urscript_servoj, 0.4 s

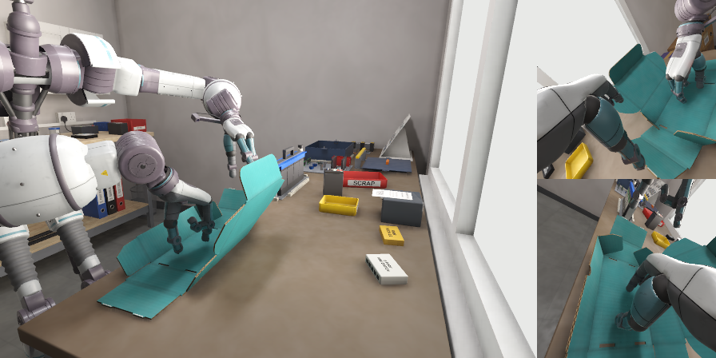R joints 78 29 -65 99 74 -64 -24, 665 66 36, 0 0 -100, 14 99 0, 35, tips 21 20 153, 21 96 155, 8 54 92. L joints 86 78 -74 126 46 -38 42, 651 286 161, 24 -10 -96, -89 38 -26, 84, tips 22 14 152, 22 -128 153, 8 -54 93. Torso joints 471. Base. Camera 1187 -389 364, -53 81 -26, 83 55 0
servoj([1.3553, 0.5096, -1.1373, 1.7197, 1.2875, -1.1223, -0.4187]) # right
rq_move(181) # right
set_thumb([0.021, 0.020, 0.153]) # right
set_index([0.021, 0.096, 0.155]) # right
set_middle([0.008, 0.054, 0.092]) # right
servoj([1.4952, 1.3692, -1.2958, 2.2067, 0.8051, -0.6708, 0.7318]) # left
rq_move(74) # left
set_thumb([0.022, 0.014, 0.152]) # left
set_index([0.022, -0.128, 0.153]) # left
set_middle([0.008, -0.054, 0.093]) # left
set_torso([0.471])
set_base([0.000, 0.000, 0.0000])

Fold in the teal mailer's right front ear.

servoj([1.3794, 0.6163, -1.0613, 1.8646, 1.3016, -1.1651, -0.2283]) # right
rq_move(143) # right
set_thumb([0.021, 0.008, 0.153]) # right
set_index([0.022, 0.108, 0.155]) # right
set_middle([0.008, 0.054, 0.093]) # right
servoj([1.6065, 1.2259, -1.3650, 2.1345, 1.1069, -0.7457, 0.3631]) # left
rq_move(118) # left
set_thumb([0.021, -0.001, 0.153]) # left
set_index([0.021, -0.113, 0.155]) # left
